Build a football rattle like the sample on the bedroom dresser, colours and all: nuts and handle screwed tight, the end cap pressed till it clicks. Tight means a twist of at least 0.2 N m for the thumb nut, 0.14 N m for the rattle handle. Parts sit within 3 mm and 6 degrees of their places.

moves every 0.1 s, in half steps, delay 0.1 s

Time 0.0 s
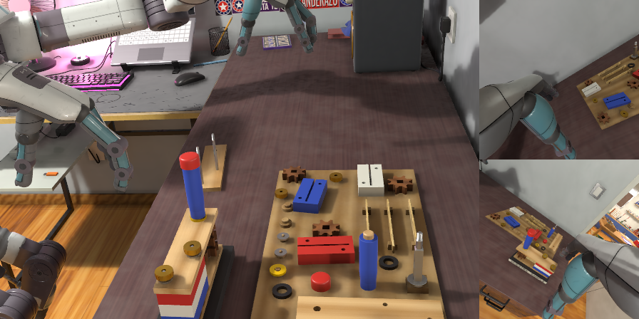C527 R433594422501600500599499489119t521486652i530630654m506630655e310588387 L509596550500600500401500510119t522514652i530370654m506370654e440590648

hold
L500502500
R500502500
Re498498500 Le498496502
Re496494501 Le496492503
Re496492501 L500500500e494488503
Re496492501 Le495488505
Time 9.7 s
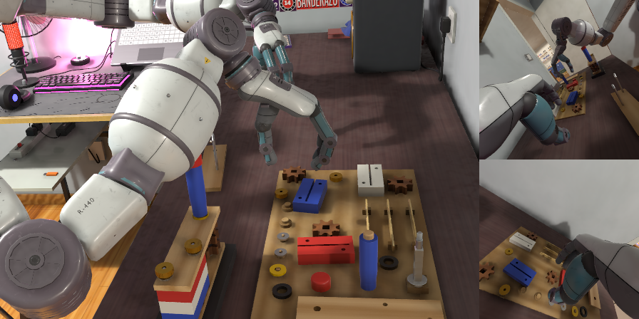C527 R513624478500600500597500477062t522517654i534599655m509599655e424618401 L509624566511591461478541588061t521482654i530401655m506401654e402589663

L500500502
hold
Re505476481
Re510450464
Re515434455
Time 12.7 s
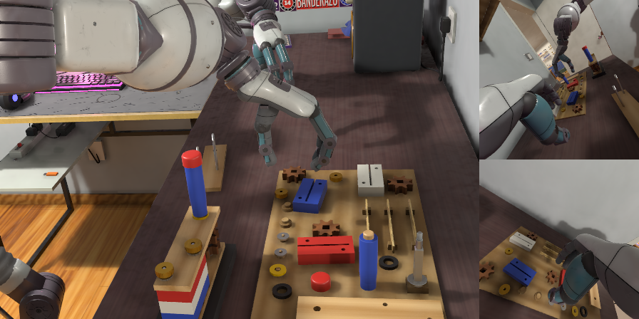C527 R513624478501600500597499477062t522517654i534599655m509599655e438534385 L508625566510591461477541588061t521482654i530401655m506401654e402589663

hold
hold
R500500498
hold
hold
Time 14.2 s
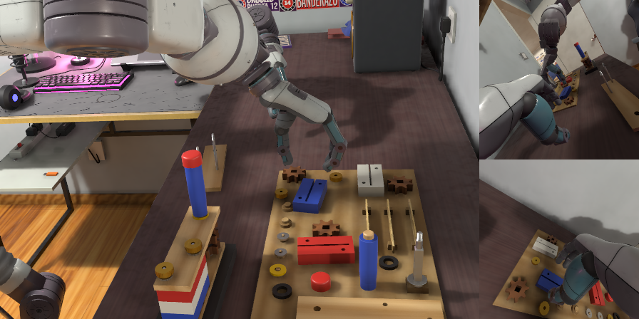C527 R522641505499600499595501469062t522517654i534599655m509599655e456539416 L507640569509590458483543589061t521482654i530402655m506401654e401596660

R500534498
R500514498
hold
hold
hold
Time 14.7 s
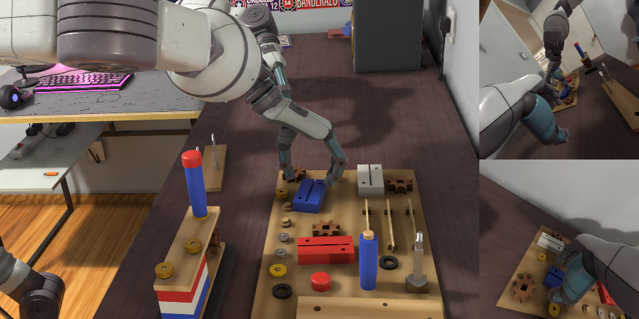C527 R522648506500600500595500469062t522517654i534599655m509599655e457543418 L507640568509591458483542589061t521482654i530401655m506401654e401595660

hold
R505514495502502500500
R509528490502504502500
R507534491
R504526497
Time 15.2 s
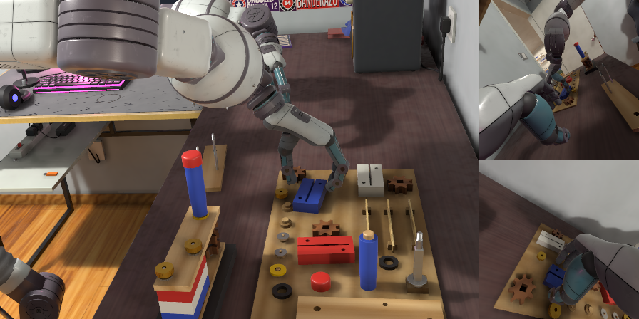C527 R523652505499600501594501467062t522517654i534599655m509599655e457545418 L507640568509591458483542589061t521482654i530402655m506401654e401595660

R500514500
hold
hold
hold
R500500500
Rt500504500i500496500m500496500
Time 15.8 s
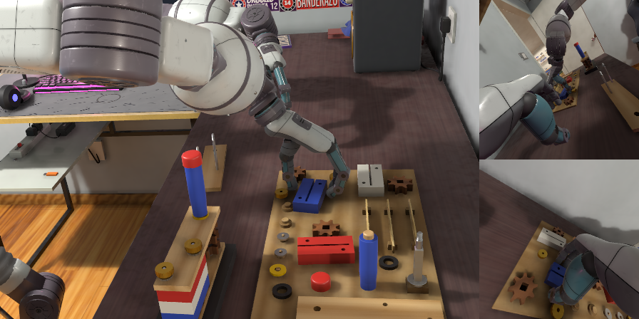C527 R523654505500600501594501467062t522517654i534599655m509599655e457548418 L507639568509591458483542589061t521482654i530401655m506401654e401595660

Rt500505500i500495500m500495500
Ri500495500m500495500
Rt500504500i500495500m500495500
Rt500504500i500495500m500495500
Rt500504500i500495500m500495500
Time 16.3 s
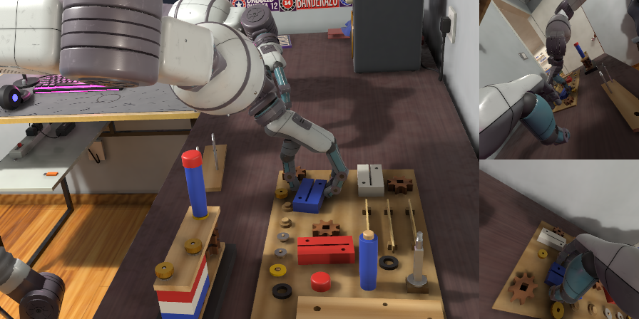C527 R523654505500600501594501467051t522522654i534593655m509593655e457548418 L507640568509591458483542589061t521482654i530401655m506401654e401595660

Rt499504500i500495500m501500500
Rt500504499i500498499m500498499
Rt501512498i499495499m500494498
Rt502520496i499492498m499490497
R500492500t502521495i499490498m500490497e500488500
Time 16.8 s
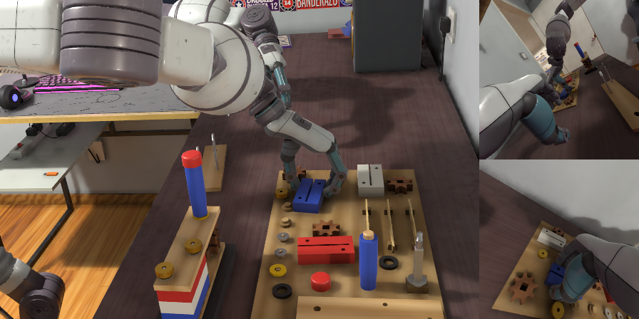C527 R523654505500600501594501467046t522524653i534590654m509591654e457548418 L507640568509591458483542589061t521482654i530401655m506401654e401595660

R500478500t502522495i499489498m500489497e500480500
R493458505e497470494
R476438516500496500500e494462491
R452432530500492500500e495460497
R425440547500488500500e496460501
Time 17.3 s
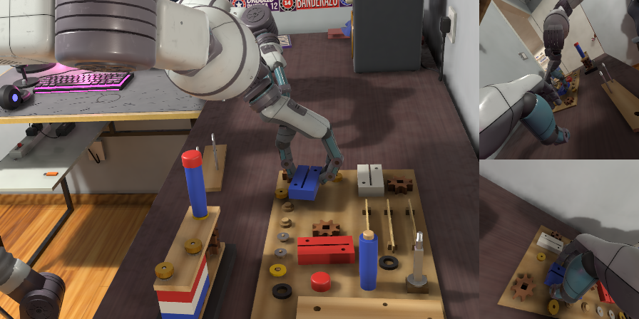C527 R520645507500600501595500469045t522526653i534590654m509591654e457543417 L507640568509591458483543589061t521482654i530401655m506401654e401596661

R405450559500486500500e500466510
R399452564500486500500e503466520
R399456564498486502500e506470525
R399456564498484502500e507472531
R400454566498484502500e508468537
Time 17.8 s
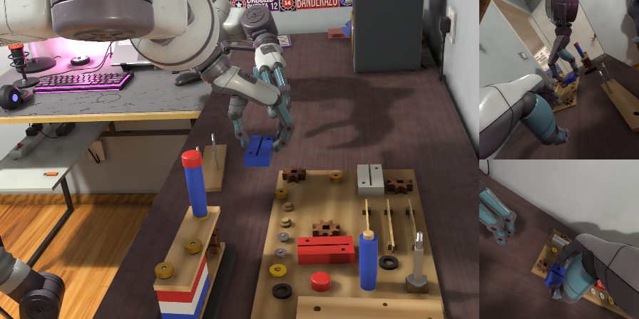C527 R497633521501600501598500480045t522526653i534590654m509591654e457534420 L507640568509591458483542589061t521482654i530401655m506401654e401596660

R397454564500486502500e509470539
R401462563500486502500e510476549
R405476561500486502500e512484549
R427502547498488502500
R458528525
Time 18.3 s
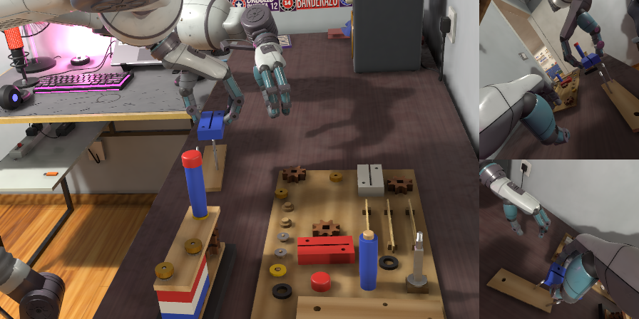C527 R472624536501600501600500492045t522526653i534590654m509591654e459528430 L507640568509591458483542589061t521482654i530401655m506401654e401596661

R486536511
R498524502
hold
hold
hold
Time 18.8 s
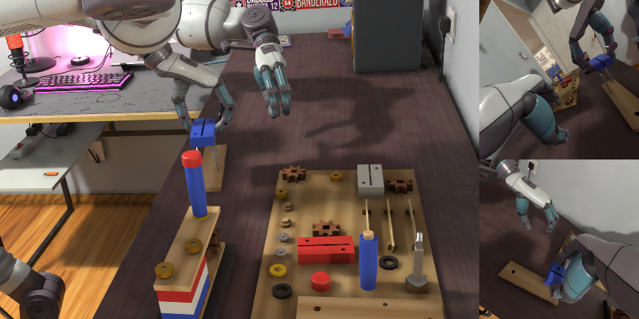C527 R469629538500600500600500494045t522526653i534590654m509591654e461531435 L507640568509591458483542589061t521482654i530401655m506401654e401596661

hold
hold
hold
hold
R500508500500500498500
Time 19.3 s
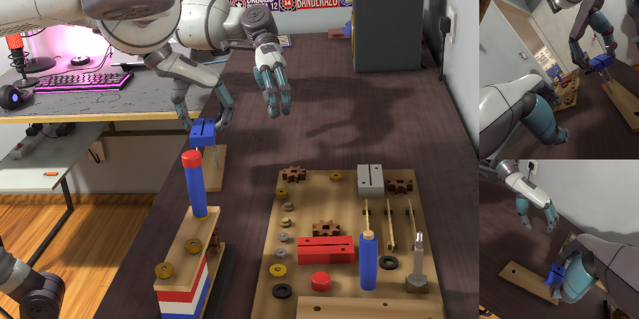C527 R469629538500600500600500494045t522526653i534590654m509591654e461531435 L507640568509591458483542589061t521482654i530401655m506401654e401596661

R502514500500502498500
R500520500 L500500500
R502516500e502504510
R500510500e501500506
hold
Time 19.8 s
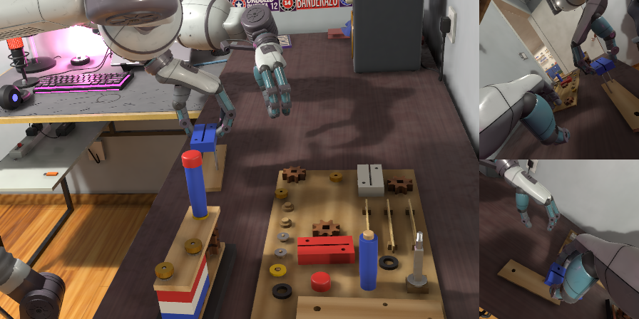C527 R469633538501600500600499493045t522526653i534590654m509591654e462534436 L507640568509591458483542589061t521482654i530401655m506401654e401596661

hold
hold
hold
R500518500
R500536500
R498550500498500500500e507534515
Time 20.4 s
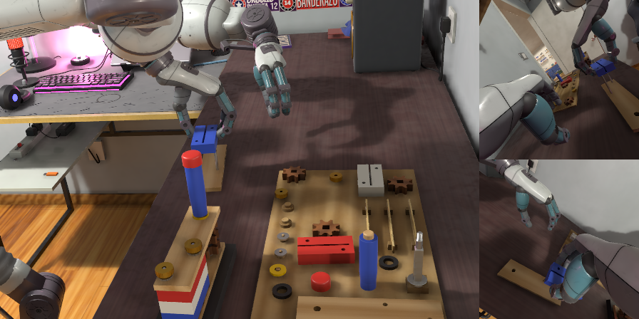C527 R469635538501600500600499493045t522526653i534590654m509591654e462534436 L507639568509591458483542589061t521482654i530401655m506401654e401596661

R500550500e506528513
R500550500e506528509
R500550500e505532505
R500548500e504534510
R500546500e503532508
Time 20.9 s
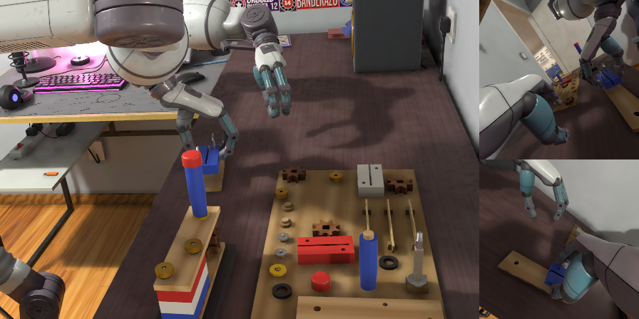C527 R469648538500600499600500493045t522526653i534590654m509591654e463542439 L507639568509591458483542589061t521482654i530401655m506401654e401596661

R500536500e503524504
R498526500e501520506
R500510500e500508502
Re500502500
hold
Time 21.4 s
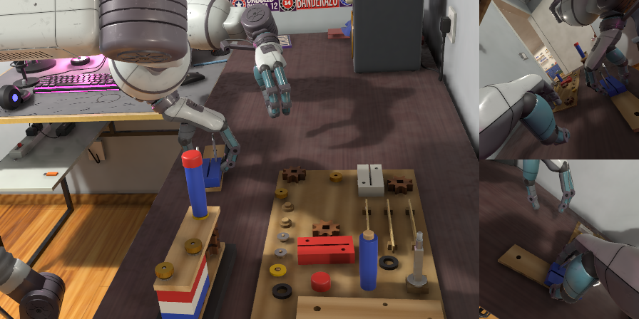C527 R469654538501600499600499493045t522526653i534590654m509591654e464548441 L507639568509591458483542589061t521482654i530401655m506401654e401595661

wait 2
R500502500t501510498i500494499m499494498
Rt499500500i500499500m500499500
Rt500499500i500501500m500501500
R500498500
R500490500t501500500i500501500m500501500
R500480500i500501500m500501500
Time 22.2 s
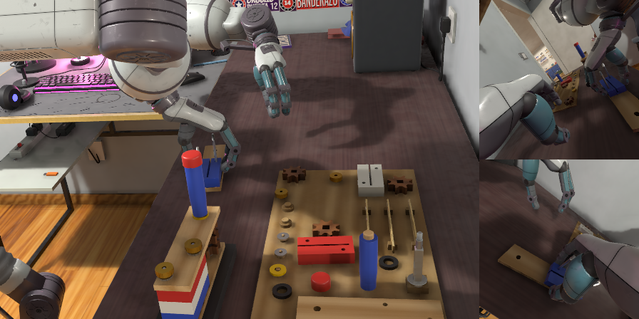C527 R469654538501600499600499493049t522523653i534592654m509592654e464548440 L507640568509591458483542589061t521482654i530401655m506401654e401596661

R500474500t500495500i500505500m500505500
R500476500t499493500i500508500m500507500e499478496
R500486500i500506500m500505500
Rt499497500
hold
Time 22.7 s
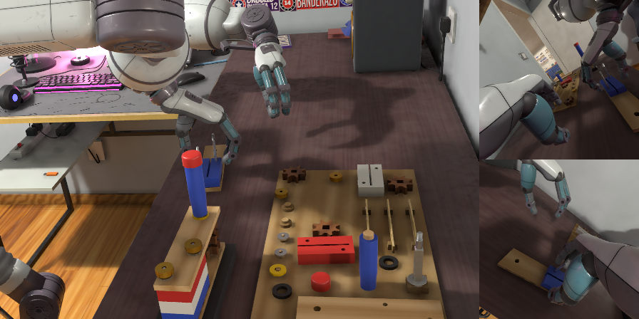C527 R469649538501600499600499493062t521517653i534599654m509599654e463544440 L507639568509591458483543589061t521482654i530401655m506401654e401596661

hold
hold
R509474494502500500500t500505500i500496500m500496500
R522452486t500508500i500493500m500493500
R554450462504502497500t500511500i500490500m500490500e484460440
R584470443508502497500t500511500i500489500m500489500e477470423
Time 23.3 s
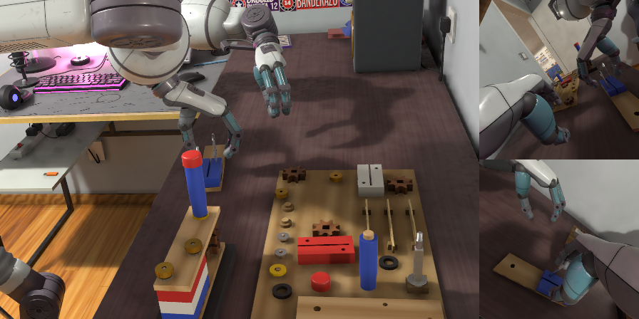C527 R472644536501600500600499493052t521522653i534594655m509594654e463542437 L507639569509590458483543589061t521482654i530401655m506401654e401596661

R605486427510504496500t500510500i500489500m500489500e472484405
R611492424510504498500t500510500i500489500m500489500e468492410
R609494425510504498500t500510500i500493500m500495500e468498418
R609490427510504496500t500503500i500495500m500495500e469498428
R605498425510504496500t500503500i500496500m500496500e473508438
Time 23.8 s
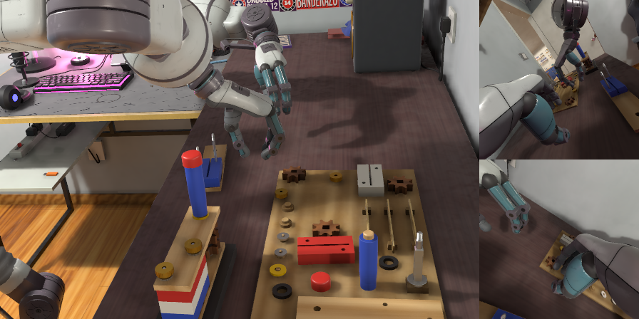C527 R498640519503600508599498490022t521537653i534579655m509580655e456537416 L507639568509590458483543589061t521482654i530401655m506401654e401595660

R609494427509504494500t500502499i499498499m500498499e474508444
R611488426509504494500t501512497i499494499m499495498e473504448
R609492427509504494500t500502500i500499500m500499500e479508461
R609494425509504494500t500504499i500498500m500497500e482508467
R607498427509504494500t501510497i499495498m500494498e485510472
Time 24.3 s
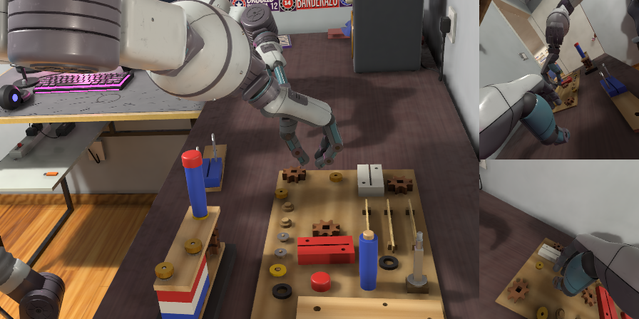C527 R526638502506599515599496486011t522543652i533574654m509575654e450538403 L507639568509591458483542589061t521482654i530401655m506401654e401595661

R609492427509504494500t500499500i500501500m499500500e488512478
R609492427509504494500t499495502m500503501e494514487
R607498425509502494500e499518494
R606498429509502494500e502514502
R591516440507504495500t500499500e508524511
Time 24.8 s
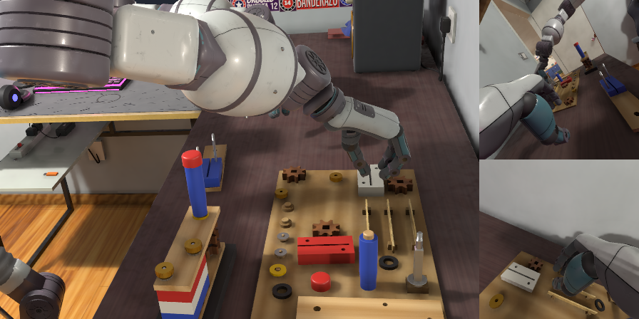C527 R553636483510597522598494484014t521541653i533575654m509576654e448540399 L507639568509591458483542589061t521482654i530401655m506401654e401596661

R571540453505504495500e513538516
R540556475e511542514
R515558491
R500536502
hold
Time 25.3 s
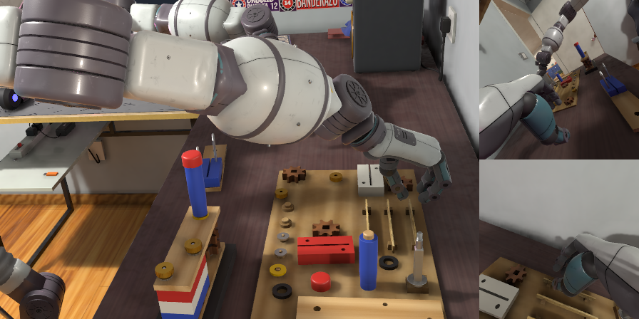C527 R566646475512596525598492482015t521540653i533575654m509576654e450547402 L507639568509591458483542589061t521482654i530401655m506401654e401596661

hold
R498500502500500500500
R500502502
hold
hold
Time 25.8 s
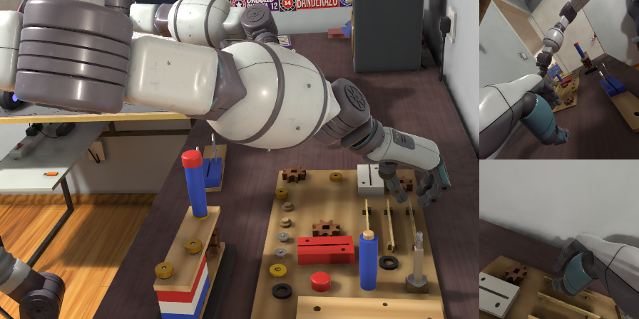C527 R565647476512596525598492482015t521540653i533575654m509576654e450549402 L507639568509591458483542589061t521482654i530401655m506401654e401596661

hold
R500518498
R499534496500500502500
R499540496
R502526498
R500516500e503504506
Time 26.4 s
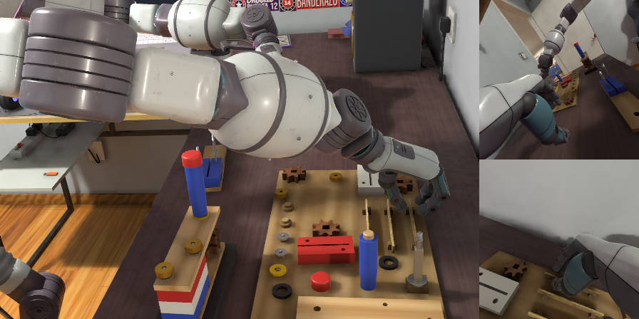C527 R565652475511596525598493482015t521540653i533575654m509576654e451552403 L507640568509591458483542589061t521482654i530401655m506401654e401596661

hold
hold
hold
hold
hold
Rt500501500m500498500
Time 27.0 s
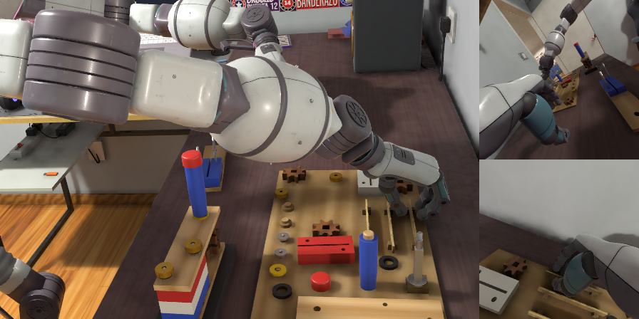C527 R565654475512596525598493482015t521540653i533575654m509576654e451553404 L507639568509591458483542589061t521482654i530401655m506401654e401596661

Rt500505500i500497500m500495500
hold
Ri500496500m500495500
Rt500504500i500496500m500495500
Rt500504500m500495500
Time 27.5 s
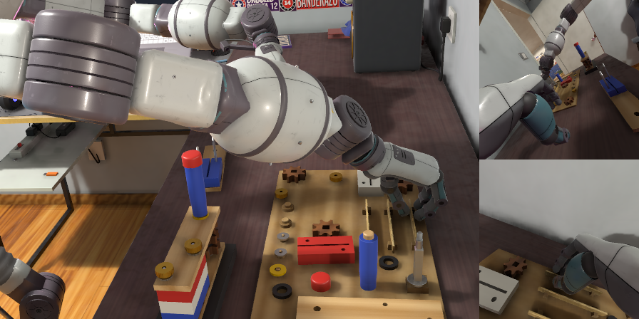C527 R565654475512596525598493482006t521545653i533572654m509570655e451553404 L507639568509591458483542589061t521482654i530401655m506401654e401596661

Rt500504500i500496500m500495500
Rt500499500i500496500m500499500
Ri500496500m500500499
Rt500502499i500501500m500498499
Rt501508498i500500499m500496498
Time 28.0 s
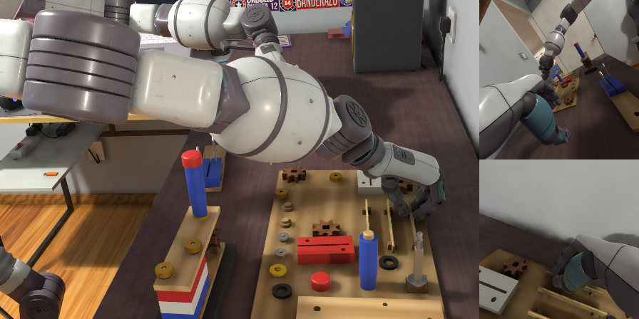C527 R565654475512596525598493482002t521545653i534567655m509568655e451553404 L507639568509591458483542589061t521482654i530401655m506401654e401596661

Rt501511497i499499499m499494498
Ri499497499
hold
hold
R500490500
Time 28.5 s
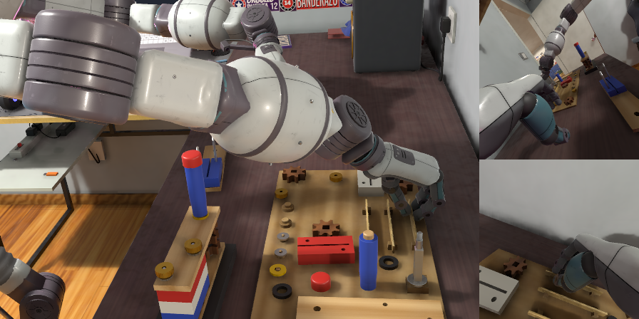C527 R565654475512596525598493482000t521548653i533568654m509567655e451553404 L507639568509591458483542589061t521482654i530401655m506401654e401596661

R498476500
R494454503
R484438513
R454440538500498500500e491458485
R422456564e489464484
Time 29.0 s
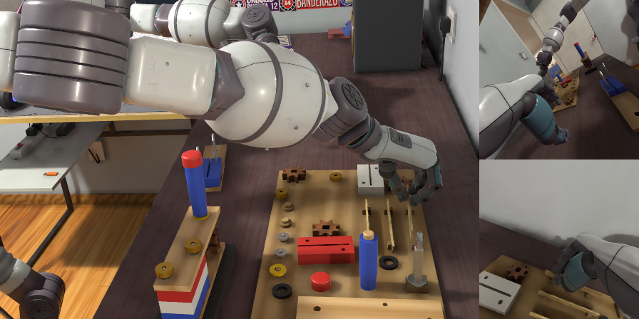C527 R563644477512596525598493482000t521548653i533568654m509566655e450549401 L507639568509591458483543589061t521482654i530401655m506401654e401596661

R400472580498496502500e489478484
R395478585498496502500e492488487
R395478585500494502500e498484498
R395478585e500486502
R395478585500496502500e506488511
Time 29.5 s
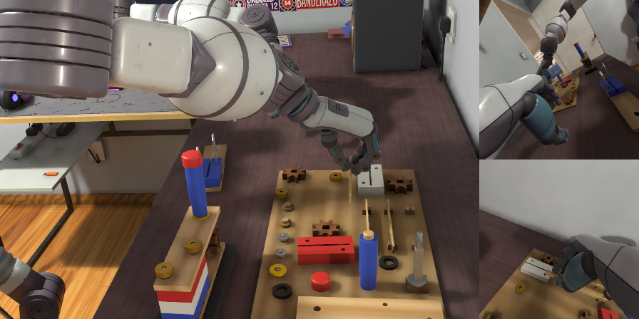C527 R538637496511596525599492485000t521548653i533568654m509566655e447543398 L507639568509591458483543589061t521482654i530402655m506401654e401596661

R393482585500496502500e509492515
R397478585500494502500e512488522
R397478585e518490532
R395480585500496502500e521492539
R395480585500496500500e524492545
